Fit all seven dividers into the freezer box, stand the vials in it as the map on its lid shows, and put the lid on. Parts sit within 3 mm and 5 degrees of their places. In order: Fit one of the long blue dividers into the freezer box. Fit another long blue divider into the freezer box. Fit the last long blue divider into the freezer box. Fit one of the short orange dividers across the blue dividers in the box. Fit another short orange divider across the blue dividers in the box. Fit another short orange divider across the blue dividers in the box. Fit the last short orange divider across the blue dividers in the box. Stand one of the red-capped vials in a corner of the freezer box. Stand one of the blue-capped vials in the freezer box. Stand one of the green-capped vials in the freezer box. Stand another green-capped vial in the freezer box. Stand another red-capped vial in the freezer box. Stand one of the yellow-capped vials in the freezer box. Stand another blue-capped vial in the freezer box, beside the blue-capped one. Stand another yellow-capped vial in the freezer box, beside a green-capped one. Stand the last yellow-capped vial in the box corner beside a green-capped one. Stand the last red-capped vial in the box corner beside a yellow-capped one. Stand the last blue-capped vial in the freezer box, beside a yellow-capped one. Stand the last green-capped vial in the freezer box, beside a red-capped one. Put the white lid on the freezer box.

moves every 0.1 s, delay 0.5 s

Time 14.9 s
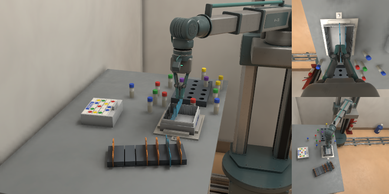C525 R529627534497599490404500527001e548572557

R501516500
R501522500
R500525500
R500526500
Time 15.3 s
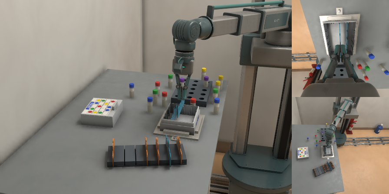C525 R531628535497599490404500528001e550574558

R500522500
R500516500500500500510
R500509500
R500504500
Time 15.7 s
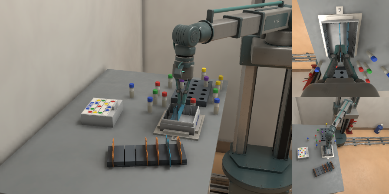C525 R531634535497599490404500528001e550578558

hold
hold
hold
R500492500
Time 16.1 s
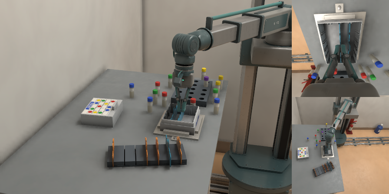C525 R531641535497599490404500528002e550584559

R500483500500500500506
R500473499500499500500
R498470495
R494475480501496500500
R488482463502493499500
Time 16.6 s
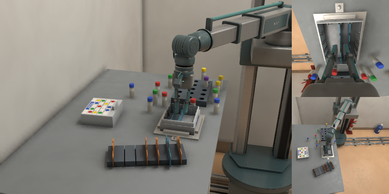C525 R531641535497599490404500528016e550585558

R482491443503490499500
R477495430504487499500
R475498422504486499500
R474500420505485499500
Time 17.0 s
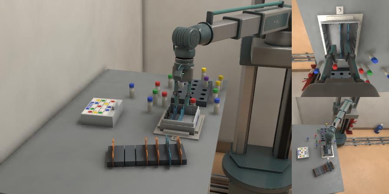C525 R531633534497599490404500527022e550579558

R475504422504486499500
R477508428504487500500
R483512445503490500500
R489514464502493500500
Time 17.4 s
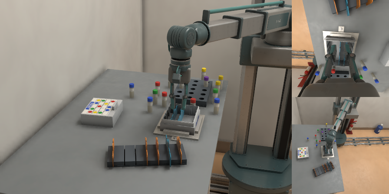C525 R525629516499600494401500515022e544575542

R494511483
hold
R500501498
hold
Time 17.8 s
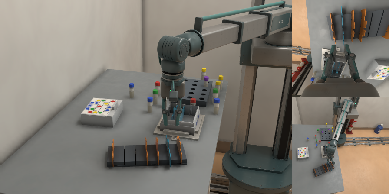C525 R518631491500600499400500500022e534575514

hold
hold
R500506500
R500513500
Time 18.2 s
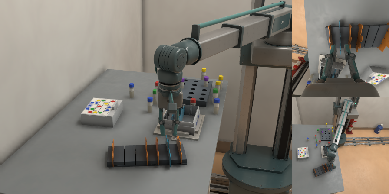C525 R516634484500600500400500495022e531578504

R500518500
R500519500
R500517500
R500515500
hold
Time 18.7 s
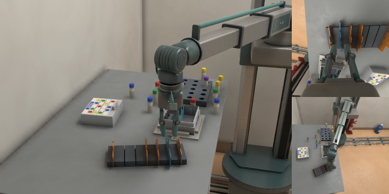C525 R516635484500600500400500495022e531578504

hold
R500501500
R500500500500500500478
hold
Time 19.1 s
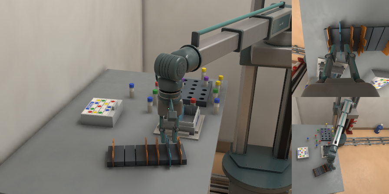C525 R516641484500600500400500495022e531584504

hold
R500500500
hold
hold
hold
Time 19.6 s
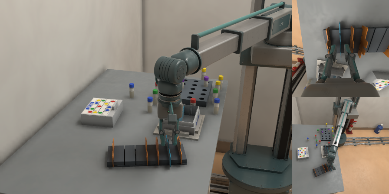C525 R516643484500600500400500495022e531586504

hold
hold
hold
R500491500
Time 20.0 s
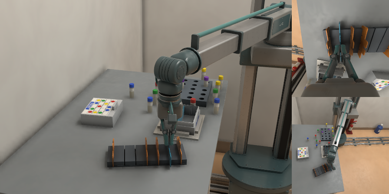C525 R516643484500600500400500495001e531586504

R500481500
R500466500
R501458502500501500500
R506461514500503500500
R513469529500506500500
R523481550500509500500
R530489565500512500500
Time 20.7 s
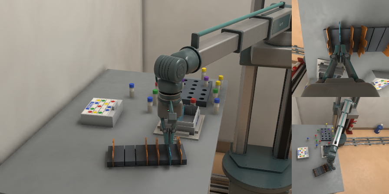C525 R516640484500600500400500495001e531584504

R535495576500514500500
R536498579500515500500
R535502577501515500500
R533505571501514500500
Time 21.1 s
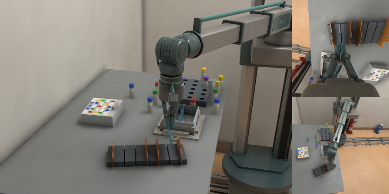C525 R517628487500600500400500498001e533573507

R525508556501511500500
R518510539500507500500
R509508520500504500500
hold
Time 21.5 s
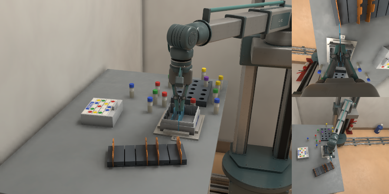C525 R527625511500600499401500513001e543570530

hold
hold
R500504500
R501509500
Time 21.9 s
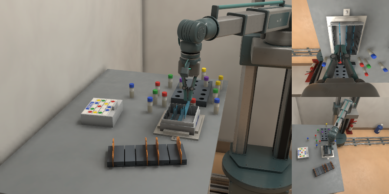C525 R536627531500600500403500526001e553572550

R501516500
R501522500
R500525500
R500526500
R500522500
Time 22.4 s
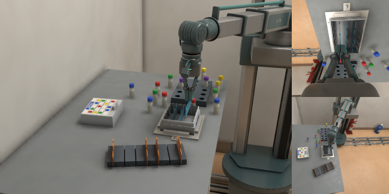C525 R537628533500600500404500528001e554574552

R500516500500500500510
R500509500
hold
R500501500
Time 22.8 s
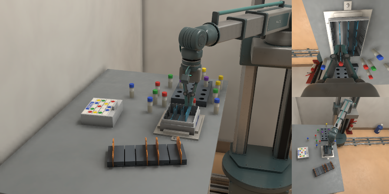C525 R537635533500600500404500528001e554579552

hold
hold
hold
hold
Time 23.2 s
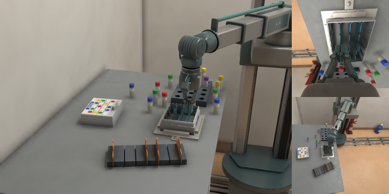C525 R537641533500600500404500528004e554584552

R500492500
R500484500500500500506
R499475499
R495473497
R483477488497498501500
R469484477495495501500
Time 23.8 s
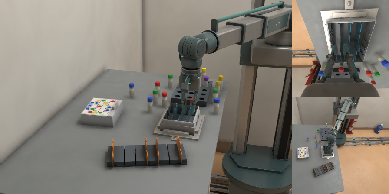C525 R537641533500600500404500528016e554585552

R453492465492493502500
R441496456491491502500
R435498452489491502500
R433499450489490502500
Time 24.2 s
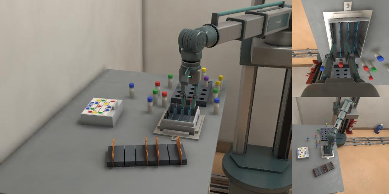C525 R536633533500600500404500528022e554579551

R432499451488491502500
R432500450488490502500
R433500450488491502500
R433501451488491502500
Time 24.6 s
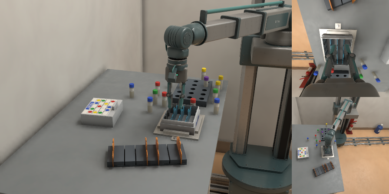C525 R521630521498600491402500520022e542575545

R436502453489491501500
R441504456490491501500
R454507466492493501500
R469509477494496501500
